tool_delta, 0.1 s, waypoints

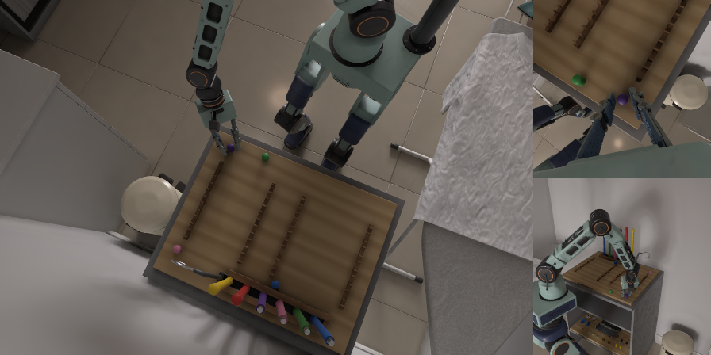R -121 1053 342, 16 90 -40, -93 0 -36, 33. Base. Camera 1100, -1 97 22, 100 1 0

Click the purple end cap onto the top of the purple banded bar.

R499500502500500500500 B500500500
